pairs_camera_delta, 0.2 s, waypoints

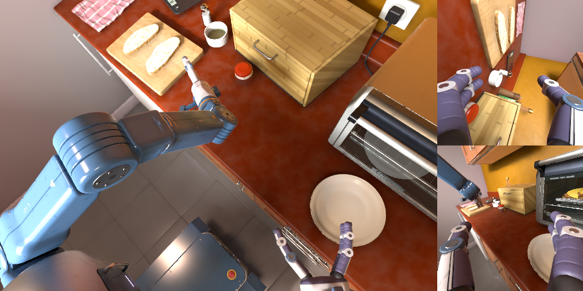R 205 190 588, -7 -91 42, 100 -9 -2, 126, tips 0 -75 146, 12 74 147, -12 74 147. L -75 -212 815, -32 -69 65, -34 -55 -76, 92, tips 0 55 146, 12 -54 147, -12 -54 147. Camera 830, -15 -35 -92

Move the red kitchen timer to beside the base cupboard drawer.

R: position x=+0 y=+0 z=+0 index index_x=+0 index_y=+0 index_z=+0 middle middle_x=+0 middle_y=+0 middle_z=+0 | L: position x=+18 y=-3 z=+10 rotation rx=-2.5 ry=-6.4 rz=+14.6 grip=-1 thumb thumb_x=+0 thumb_y=-1 thumb_z=-1 index index_x=+0 index_y=+0 index_z=+0 middle middle_x=+0 middle_y=+0 middle_z=+0
